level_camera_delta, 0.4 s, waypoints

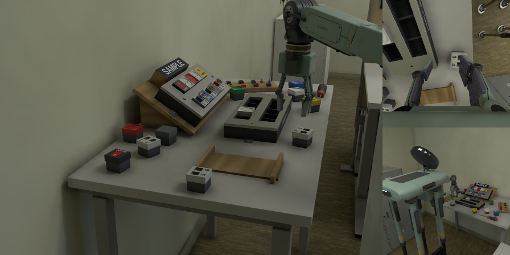R 271 363 1124, -1 100 0, 86 1 -52, 60. Base. Camera 464, -1 35 94, 100 1 0

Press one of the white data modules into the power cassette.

R524514471499505498500
